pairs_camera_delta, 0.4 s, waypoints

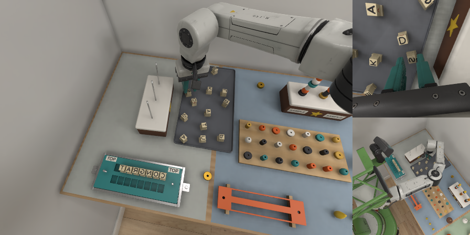R 48 -108 596, 0 43 90, -97 21 -10, 24. Base. Head 11 64. Camera 1349, 0 -43 -90

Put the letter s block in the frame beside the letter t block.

position x=+0 y=+11 z=+24 rotation rx=+0.1 ry=-0.2 rz=-0.5 | base forward=+0 left=+0 turn_left=+0.0 | head pan=+0.2 tilt=-0.1
